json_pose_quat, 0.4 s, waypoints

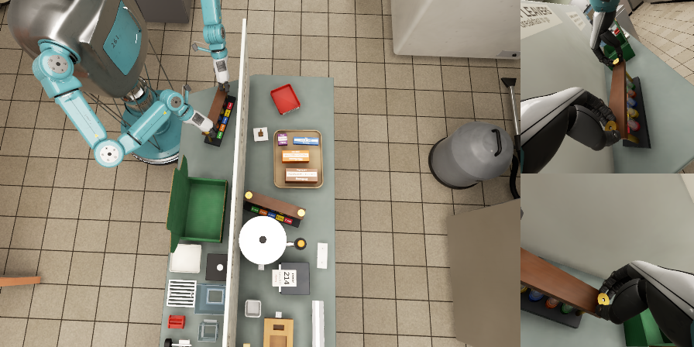R 465 -204 137, 0 0 -100, 95 -30 0, 18, tips 14 31 124, 25 64 125, 7 65 125. L 477 6 137, 0 0 -100, -49 87 0, 17, tips 17 -31 124, 24 -61 125, 6 -64 125. Base. Camera 792 -668 1504, -5 24 -97, 97 23 0
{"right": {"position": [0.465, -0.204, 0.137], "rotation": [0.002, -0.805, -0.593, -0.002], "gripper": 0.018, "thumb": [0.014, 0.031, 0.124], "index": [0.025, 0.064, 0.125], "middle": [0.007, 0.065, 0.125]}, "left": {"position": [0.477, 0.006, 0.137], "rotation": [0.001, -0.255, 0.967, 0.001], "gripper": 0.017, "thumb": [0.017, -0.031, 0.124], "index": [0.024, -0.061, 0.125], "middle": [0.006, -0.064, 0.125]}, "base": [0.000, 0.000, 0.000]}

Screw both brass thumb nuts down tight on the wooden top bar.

{"right": {"position": [0.466, -0.204, 0.137], "rotation": [-0.001, -0.893, -0.450, 0.002], "gripper": 0.003, "thumb": [0.017, 0.046, 0.119], "index": [0.023, 0.057, 0.123], "middle": [0.006, 0.057, 0.123]}, "left": {"position": [0.480, 0.007, 0.137], "rotation": [0.002, -0.087, 0.996, 0.001], "gripper": 0.002, "thumb": [0.014, -0.045, 0.120], "index": [0.023, -0.053, 0.123], "middle": [0.006, -0.057, 0.122]}}
